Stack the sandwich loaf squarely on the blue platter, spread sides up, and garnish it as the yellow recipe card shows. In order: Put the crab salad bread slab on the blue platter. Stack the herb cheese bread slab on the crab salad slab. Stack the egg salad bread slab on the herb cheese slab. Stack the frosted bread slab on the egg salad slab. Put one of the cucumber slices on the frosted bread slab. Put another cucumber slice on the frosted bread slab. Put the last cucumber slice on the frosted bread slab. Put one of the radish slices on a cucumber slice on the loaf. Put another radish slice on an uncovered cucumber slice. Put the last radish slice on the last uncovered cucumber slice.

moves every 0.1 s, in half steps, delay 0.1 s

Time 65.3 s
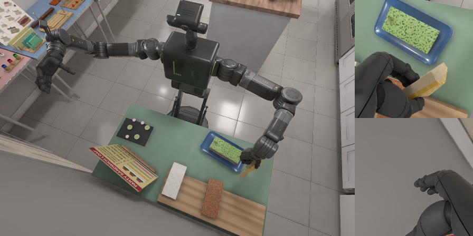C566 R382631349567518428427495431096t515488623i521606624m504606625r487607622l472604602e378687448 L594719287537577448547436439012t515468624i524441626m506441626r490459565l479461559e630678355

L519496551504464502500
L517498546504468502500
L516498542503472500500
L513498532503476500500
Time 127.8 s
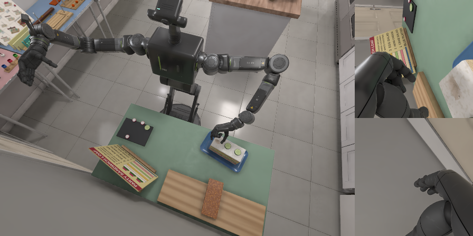C566 R361631358567518428427495432096t515488623i521606624m504606625r487607622l472604602e357687457 L547747328469571437590500456030t515484624i515422625m507457574r490460566l478460559e624673398

L398500530500526500500
L395498533500528500500
L396498531500526500500
L396498531501526501500
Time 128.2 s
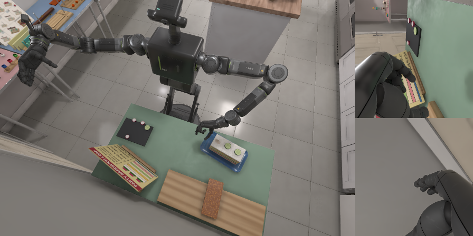C566 R361631358567518428427495432096t515488623i521606624m504606625r487607622l472604602e357687457 L524747335458571444579499439030t515484624i515422625m507456574r490460566l478460559e620680385

L396498531501528501500
L396498531500528500500
L395500530500526500500e443558416
L398500530500526500500e435548416
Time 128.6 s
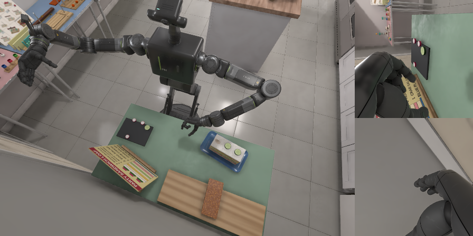C566 R361631358567518428427495431096t515488623i521606624m504606625r487607622l472604602e357687457 L501748343447571454565500424030t515484624i515422625m507456574r490460566l478460559e611693368

L398498530499526501500e426542418
L396498531500526500500
L395498533500526500500
L396498531501526501500
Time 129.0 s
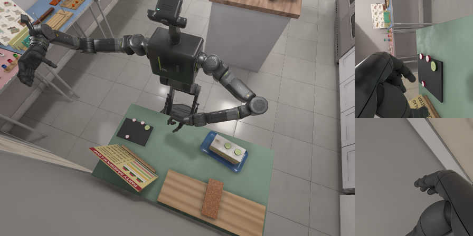C566 R361631358567518428427495432096t515488623i521606624m504606625r487607622l472604602e357687457 L480747349440571464551500414030t515484624i515422625m507456574r490460566l478460559e593702350

L396500531501528501500
L399506532500528500500
L402516532499526501500
L414542530499522501500
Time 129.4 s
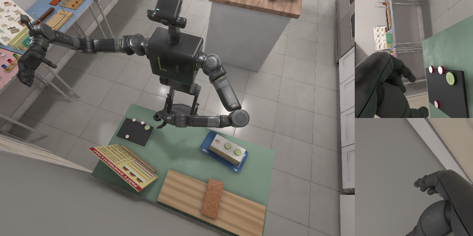C566 R360631358567518428427495432096t515488623i521606624m504606625r487607622l472604602e357687457 L454749356433571478530500405030t515484624i515422625m507456574r490460566l478460559e568709339

L432568523500516500500
L458588513501512501500
L478596509
L493578504499502501500
